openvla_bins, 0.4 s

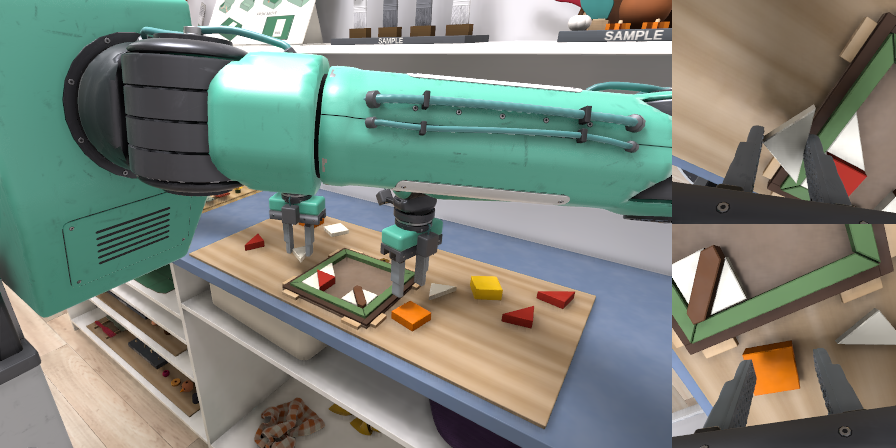R 136 111 768, 1 91 41, 78 -26 57, 50. L -80 54 913, 1 91 41, 95 12 -30, 35. Base. Camera 484, -2 -91 -41

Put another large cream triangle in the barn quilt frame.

166 131 120 127 77 104 116 144 129 124 128 182 151 59 128 128 128
